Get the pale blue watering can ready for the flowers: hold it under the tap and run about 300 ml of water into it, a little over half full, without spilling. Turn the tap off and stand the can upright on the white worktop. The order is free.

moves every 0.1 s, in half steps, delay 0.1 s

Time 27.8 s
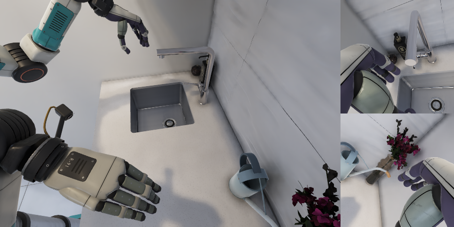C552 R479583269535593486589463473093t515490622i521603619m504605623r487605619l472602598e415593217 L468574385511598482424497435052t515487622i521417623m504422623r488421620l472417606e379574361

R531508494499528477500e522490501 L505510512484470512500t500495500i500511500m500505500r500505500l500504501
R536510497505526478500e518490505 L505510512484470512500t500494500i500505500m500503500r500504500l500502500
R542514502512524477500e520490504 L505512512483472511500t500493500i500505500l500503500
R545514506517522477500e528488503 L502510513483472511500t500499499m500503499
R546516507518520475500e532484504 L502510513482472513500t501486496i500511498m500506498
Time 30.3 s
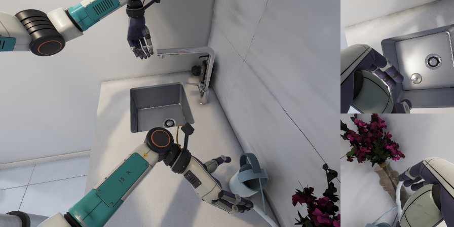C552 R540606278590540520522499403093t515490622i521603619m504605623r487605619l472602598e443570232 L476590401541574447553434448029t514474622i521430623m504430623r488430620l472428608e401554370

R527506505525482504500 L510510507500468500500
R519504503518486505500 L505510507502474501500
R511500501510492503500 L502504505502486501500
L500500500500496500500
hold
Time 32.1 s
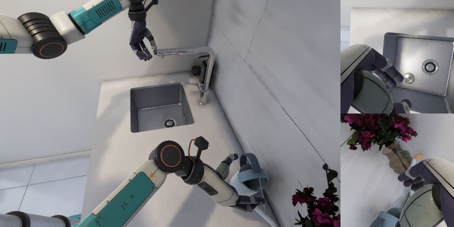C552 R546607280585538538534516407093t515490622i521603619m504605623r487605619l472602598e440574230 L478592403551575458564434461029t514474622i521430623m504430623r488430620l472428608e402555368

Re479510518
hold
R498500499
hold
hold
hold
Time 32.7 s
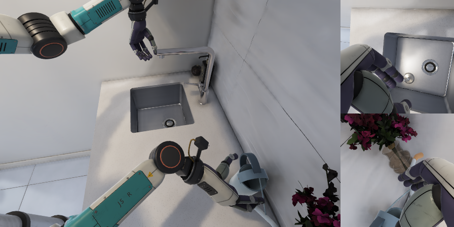C552 R546607280585538538534516407093t515490622i521603619m504605623r487605619l472602598e437576232 L478592403551575458564434461029t514474622i521430623m504430623r488430620l472428608e402556368

L498498499
Re498512499 L498496499e498504504
Re497522496 Le500510504
R498498499e498530495 L500498500e502516505
Re500534496 Le503520506
R500498500e500538496 Le506524506
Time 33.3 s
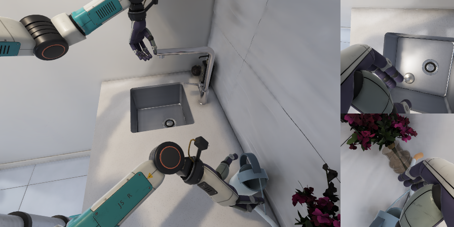C552 R545607280585538538534516407093t515490622i521603619m504605623r487605619l472602598e437582231 L478592403551575458564434461029t514474622i521430623m504430623r488430620l472428608e403559369

Re502538496 Le506524506
Re502534496 Le504522505
Re501528498 Le504518505
Re501522498 L498500499e503514504
R500500500 Le500508504
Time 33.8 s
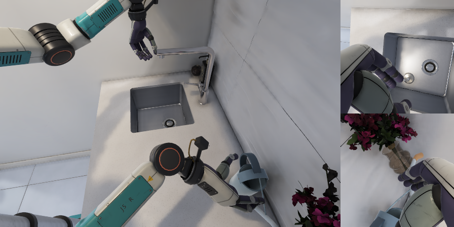C552 R546607280585538538534516407093t515490622i521603619m504605623r487605619l472602598e437591231 L478592403551575458564434461029t514474622i521430623m504430623r488430620l472428608e404564371

hold
hold
hold
hold
L500502500
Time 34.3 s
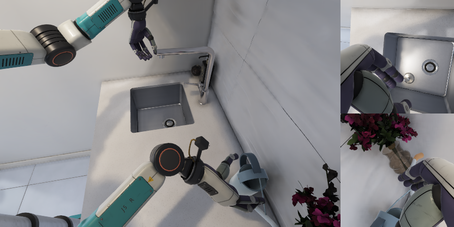C552 R546607280585537538534516407093t515490622i521603619m504605623r487605619l472602598e437591231 L478592403551575458564434461029t514474622i521430623m504430623r488430620l472428608e404565371

R498508499e512504486 L500510500e500510500
R498524499e526512473 L500522500e500524500
R501538498e531520471 L499538497e500538500
R500548500e530524473 L501548498e498544499
R497550501e527524478 L500550500e498546499
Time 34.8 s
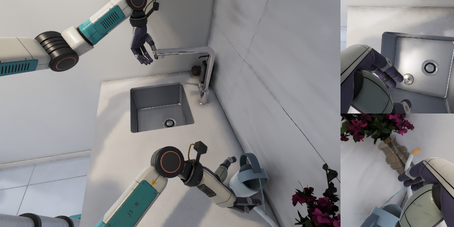C552 R546615280585537538534516407093t515490622i521603619m504605623r487605619l472602598e444595225 L479600403551575458564434461029t514474622i521430623m504430623r488430620l472428608e404572371

R497544501e520528484 L495544502e496542503
R496538498e510534490 L493538501e496542503
R497540496e503540495 L499538497e500542500
R502538496e502540496 L505538496e503540499
R504534497e502540496 L504534497e504538500
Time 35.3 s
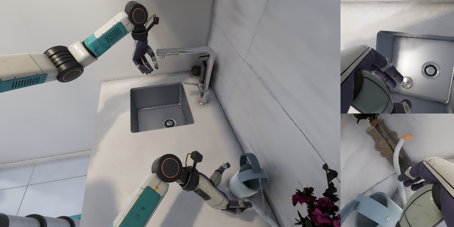C552 R546628280585538538534516407093t515490622i521603619m504605623r487605619l472602598e446605223 L478612403551575458564434461029t514474622i521430623m504430623r488430620l472428608e403584371

R499520497e505536496 L501520498e505532503
R496506500 L498506499
R500500500 L497498501
R502500501 L498498499
hold
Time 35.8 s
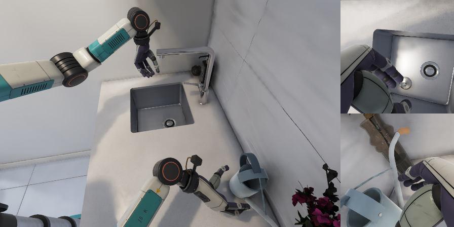C552 R546630280585537538534516407093t515490622i521603619m504605623r487605619l472602598e447609222 L478615403551575458564434461030t514474622i521430623m504430623r488430620l472428608e404588371

hold
R526508514e518472521
R554514527500498500500e535442546
R558510524e530438554
R545508517e512450558
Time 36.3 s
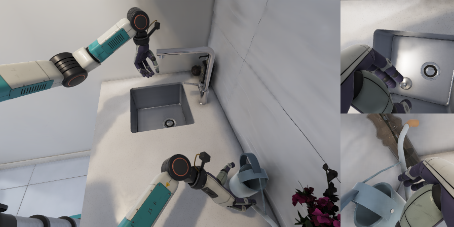C552 R555633284584537538535516408093t515490622i521603619m504605623r487605619l472602598e452600230 L478615403551575458564434461030t514474622i521430623m504430623r488430620l472428608e404588371

R533502511e498466558 L496500498
R520504509500498500500e491478550
R508506506e493488530
R501504503e497496510 L500498500
hold
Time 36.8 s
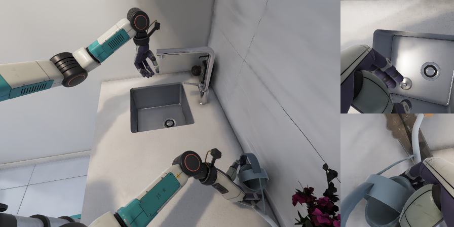C552 R560634286584537539536516408093t515490622i521603619m504605623r487605619l472602598e451594241 L478615403551575458564434461030t514474622i521430623m504430623r488430620l472428608e403588371

hold
hold
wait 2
R500498500
hold
hold
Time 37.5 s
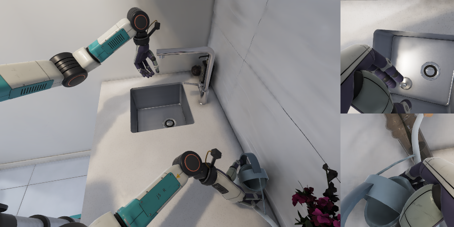C552 R560634286584537539536516408093t515490622i521603619m504605623r487605619l472602598e451594241 L478615403551575458564434461030t514474622i521430623m504430623r488430620l472428608e404588371

hold
Rt500502500i500499501m500498500r500498500l500499501
Rt500505500i500496501m500495500r500495500l500497502
Rt500508500i500492502m500492500r500492500l500494503
Rt500510500i500490503m500490500r500490500l500492504
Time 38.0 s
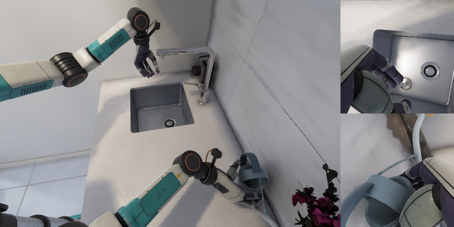C552 R560634287584537539536516408093t515493622i521601620m504602623r488602620l472600600e451594241 L478615403551575458564434461030t514474622i521430623m504430623r488430620l472428608e404588371

Rt500511500i500493502m500489500r500489500l501492504
Rt500511500i500494502m500488500r500489500l501493503
Rt500507501i500492501m500502500r500499500
R495498497t500520501i499485502m500501501r500498500 L494498499
R497498501t501536497i499479501m500496500r500496500
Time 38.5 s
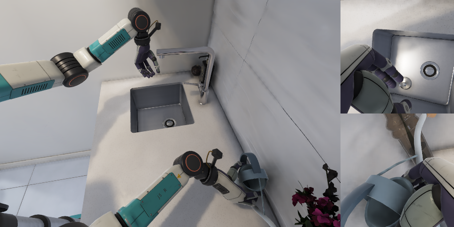C552 R560634286584537539536516408077t515500622i521591622m504593623r487593619l473589604e451594240 L478615403551575457564434461030t514474622i521430623m504430623r488430620l472428608e404588371

R501500503t501541495i499478501m500492500
Rt502542493i500476500m500491499r500494501 L499498502
Rr501493501l500498501
Ri499475500
Ri499477500r500494500
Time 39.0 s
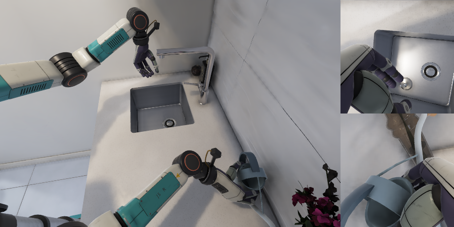C552 R560634287584537540536516408074t515502623i521589623m504592623r488593619l473588605e451594241 L477615404552575458564434461030t514474622i521430623m504430623r488430620l472428608e403588372

R500498496 L504500497500500500500
R501498494 L504500497
hold
L501498498
Rr501493501 L498498499
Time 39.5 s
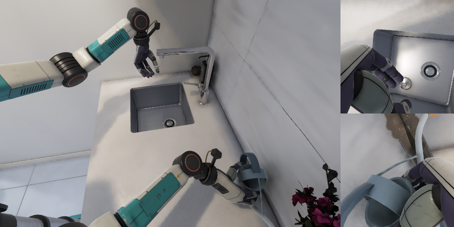C552 R560634286584537539536516408074t516501623i521589623m504592623r487592619l472587605e451594241 L478615403551575458564434461030t514474622i521430623m504430623r488430620l472428608e404588371

hold
hold
R488486523498498499500
R477474547497496496500t501542492r501494500
R466468568492490489500
R459468580487482482500
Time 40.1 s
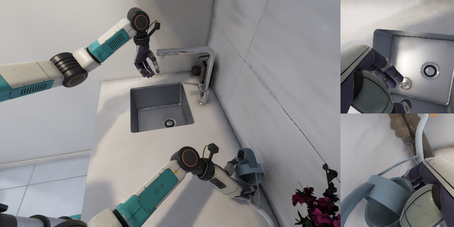C552 R557630293584536541538514409074t515502623i521589623m504592623r487592619l472587605e449594244 L478615403551575458564434461030t514474622i521430623m504430623r488430620l472428608e404588371

R455474585489476483500
R451478587491472486500e492510502
R448482585495472493500t501541493m501492500r500493501e502502496
R448482585499470497500e507496495
R447484587498468499500e509488500
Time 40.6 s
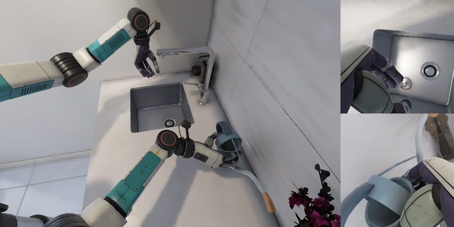C552 R543624317576530557560501420074t515502623i521589623m504592623r487593619l472587605e447595245 L478615403551575458564434461030t514474622i521430623m504430623r488430620l472428608e404588371

R446486584496468500500e509486505 L501500498
R443490581493466501500e503494504 L501500498
R441494577491464500500e499502502 L498498499
R440494574489464499500e498500504 L496498500
R442494571488464498500e499496506
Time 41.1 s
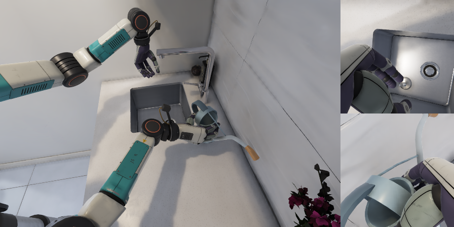C552 R527622341554534577582497443074t515502623i521589623m504592623r487593619l472587605e448593247 L478615403551575458564434461030t514474622i521430623m504430623r488430620l472428608e403588371

R443492569488464498500e499492511
R445496566488464498500e499490511
R447498558489464499500
R448498547494464499500
R450498539496462500500
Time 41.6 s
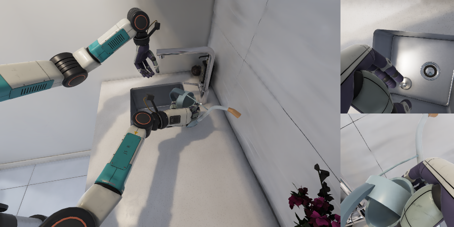C552 R511622360527542587596491475074t515502623i521589623m504592623r487593619l472587605e448592249 L478615403551575458564434461030t514474622i521430623m504430623r488430620l472428608e404588371

R450498534498462499500
R446498533498462499500 L496496498
R446500533498462499500 L497496501
R453500534498462499500
R453500534498464499500
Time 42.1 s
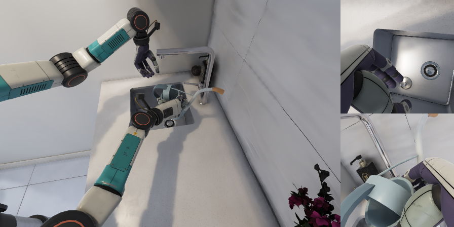C552 R495623369495544590599490511074t515502623i521589623m504592623r487593620l472587605e449589248 L478615403551575458564434461030t514474622i521430623m504430623r488430620l472428608e404588371

R457498529498468499500 L497500501
R465498522498476499500
R484498509500488500500 L499498497
R495498502500496500500
L499498497
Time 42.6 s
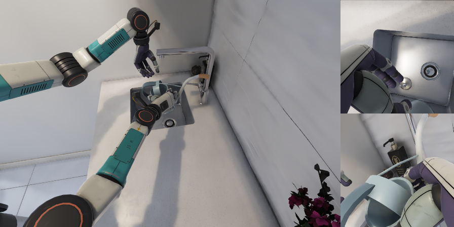C552 R486623376475545586594490532074t515502623i521589623m504592623r487593620l472587605e449585252 L478615403552575458564434462030t514474622i521430623m504430623r488430620l472428608e404588371

hold
hold
hold
R501496498e507502495 Le497500505
Re513504493 Le494502511
Ri500478500m499492500r501494501e515506492 L500496500e495502513
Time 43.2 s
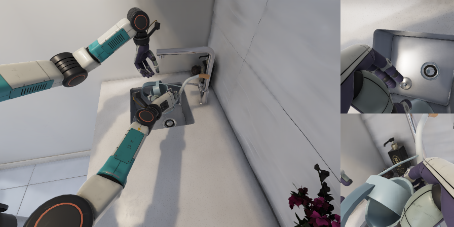C552 R486623375475545586594490532074t515502623i521589623m504592623r487593620l472587605e450586251 L478615403551575458564434461030t514474622i521430623m504430623r488430620l472428608e403588372

Re515506492 Le495502513
R498496499e518506492 Le494504515
Re520506492 Le493504517
Re520508492 Le493504517
Rm500491500r500495500e520510492 Le493506517
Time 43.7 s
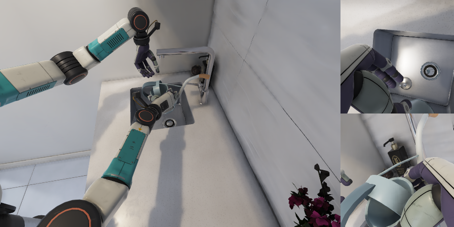C552 R486623375475545586594490532074t515502623i521589623m504592623r488593620l472587605e455588249 L478615403551575458564434461030t514474622i521430623m504430623r488430620l472428608e401589377

Re520510492 Le494506515
Re519508494 Le495506513
Re517508493 Le495504513
Rr501493501e516508495 Le495504513
Re516508495 Le497506510
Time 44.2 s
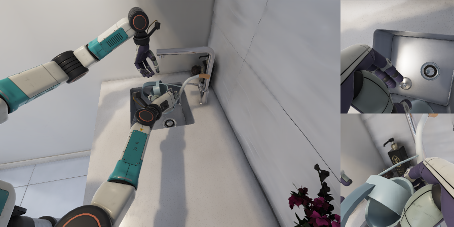C552 R486623375475545586594490532074t515502623i521589623m504592623r487593619l472587605e460590247 L478615403551575458564434461030t514474622i521430623m504430623r488430620l472428608e400591381

Re514508496 L498498499e498506508
Rr500494500e511506497 Le498504508
Re511506497 Le499504506
Re508506498 Le500504504
Re505506498 L500500500e500502504
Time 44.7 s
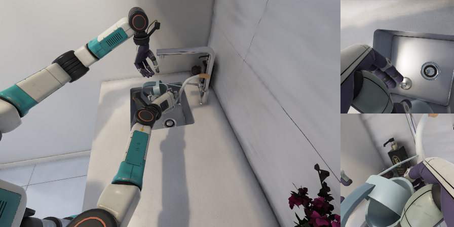C552 R486623375475545586594491532074t515502623i521589623m504592623r487593619l472587605e463592247 L478615403551575458564434462030t514474622i521430623m504430623r488430620l472428608e400592383

R498498499 Le499502502
R498502499 L498500499
hold
hold
R498498499r501493501
